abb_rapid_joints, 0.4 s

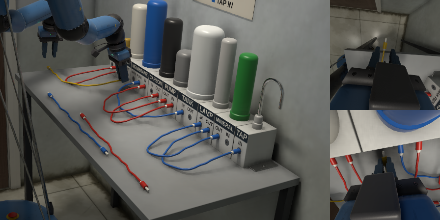R joints -40 24 63 -10 -76 42, 516 104 53, 26 0 -97, -1 -100 0, 12. L joints 34 -8 106 -11 -88 50, 339 443 65, 3 25 -97, 99 -10 0, 30. Torso joints 737. Base. Camera -354 -1499 684, 52 77 -38, 85 -53 9
T_ROB_R: MoveAbsJ [-40.2,23.8,63.0,-10.0,-75.6,42.0], vmax, fine, tool0;
T_ROB_R: g_MoveTo 12.5;
T_ROB_L: MoveAbsJ [34.1,-8.2,105.8,-11.1,-87.7,49.6], vmax, fine, tool0;
T_ROB_L: g_MoveTo 30.0;
Set_torso [736.7];
Set_base [0.0,0.0,0.0];

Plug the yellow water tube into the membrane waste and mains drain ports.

T_ROB_R: g_MoveTo 0.2;
T_ROB_L: MoveAbsJ [34.3,-7.8,104.6,-10.7,-87.6,49.4], vmax, fine, tool0;
Set_base [-0.2,0.0,0.0];
